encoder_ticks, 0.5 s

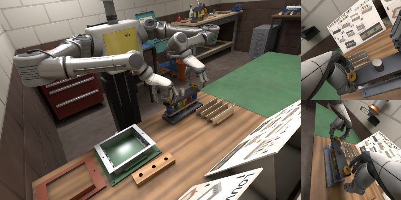R joints 81 57 -76 109 -104 50 -152, 567 -55 128, 0 0 -100, 70 72 0, 43, tips 14 23 134, 27 86 136, 7 77 135, -11 44 71. L joints 65 55 -68 136 43 -99 101, 567 146 127, 0 0 -100, -98 -19 0, 40, tips 14 -23 134, 26 -79 135, 7 -79 135, -11 -43 72. Torso joints 711. Base. Camera 1065 -434 534, -73 44 -53, 58 80 -13
2969,2702,1189,3283,865,2620,321,43,14,23,134,27,86,136,7,77,135,-11,44,71,2785,2669,1280,3595,2538,917,3192,40,14,-23,134,26,-79,135,7,-79,135,-11,-43,72,711,0,0,2048

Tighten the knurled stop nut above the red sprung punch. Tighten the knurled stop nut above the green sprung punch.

2984,2660,1188,3277,839,2641,368,39,14,23,134,26,78,135,7,78,135,-11,44,70,2786,2669,1280,3596,2538,916,3192,40,14,-23,134,26,-79,135,7,-79,135,-11,-43,72,711,0,-1,2047
